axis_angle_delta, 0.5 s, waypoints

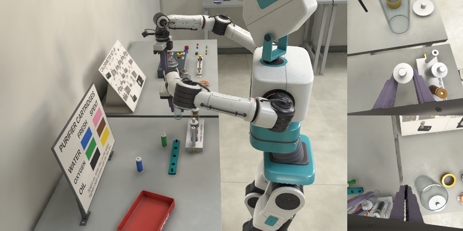R 570 -239 254, 0 0 -100, -12 -99 0, 4. L 483 -101 127, 5 -42 -91, -99 -13 1, 35. Base. Camera 136 1225 995, 22 -80 -55, -97 -23 -6

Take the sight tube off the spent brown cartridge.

right position: 0.0 0.0 0.0; gripper: 0.0
left position: 0.7 -0.2 -7.2; rotation: -0.37 -0.83 0.42 0.5; gripper: 5.2
base: 0.0 0.0 0.0
